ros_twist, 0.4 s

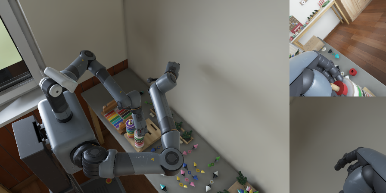R 628 78 518, 33 29 -90, 65 62 44, 48, tips 17 2 124, 27 90 125, 6 44 75, -13 40 66. L 392 23 196, 1 1 -100, 10 99 1, 25, tips 17 -26 123, 25 -67 124, 6 -68 125, -14 -62 121. Camera 68 -662 1479, 29 55 -78, 88 -48 -1

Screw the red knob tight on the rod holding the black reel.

right_twist: {linear: {x: 0.000, y: -0.001, z: 0.000}, angular: {x: 0.00, y: 0.00, z: 0.00}}
right_gripper: {position: 0.048}
right_thumb: {thumb_x: 0.000, thumb_y: 0.000, thumb_z: 0.000}
right_index: {index_x: 0.000, index_y: 0.000, index_z: 0.000}
right_middle: {middle_x: 0.000, middle_y: 0.000, middle_z: 0.000}
right_ring: {ring_x: 0.000, ring_y: 0.000, ring_z: 0.000}
left_twist: {linear: {x: 0.000, y: 0.000, z: -0.001}, angular: {x: -0.01, y: 0.01, z: -1.93}}
left_gripper: {position: 0.009}
left_thumb: {thumb_x: 0.001, thumb_y: -0.011, thumb_z: -0.004}
left_index: {index_x: 0.000, index_y: 0.005, index_z: -0.004}
left_middle: {middle_x: 0.000, middle_y: 0.004, middle_z: -0.002}
left_ring: {ring_x: 0.000, ring_y: 0.000, ring_z: 0.000}
